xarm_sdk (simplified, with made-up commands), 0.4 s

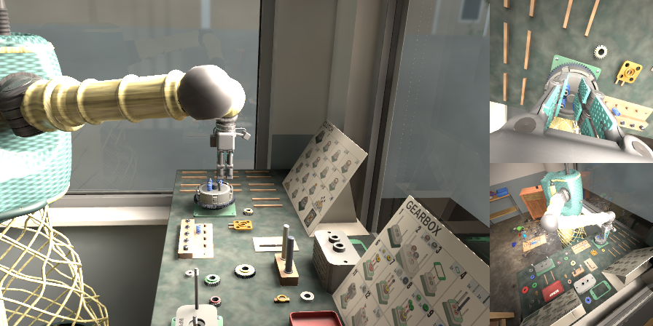R 622 -274 126, -1 0 -100, -46 -89 0, 22. Base. Camera -70 -1436 640, 52 79 -33, 84 -54 3
arm.set_servo_cartesian([621.7, -274.1, 125.9, 179.8, 0.5, -27.6])
arm.set_gripper_position(164)
base.move(0.0, 0.0, 0.0)

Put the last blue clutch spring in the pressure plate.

arm.set_servo_cartesian([565.0, -326.5, 130.6, 179.3, 0.5, -27.6])
arm.set_gripper_position(187)
base.move(0.1, 0.0, 0.0)
